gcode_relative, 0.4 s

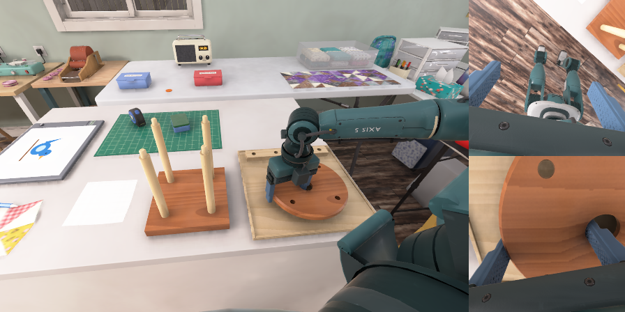R 343 -355 38, 1 0 -100, -22 -97 0, 89. L 390 148 415, 0 0 -100, 0 -100 0, 110. Base. Head -31 40. Camera 102 -44 476, 65 -40 -64, -52 -85 0

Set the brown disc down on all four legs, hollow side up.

T1 G91 G1 X2.4 Y5.1 Z46.6 A0.0 B0.0 C0.0 S79.5
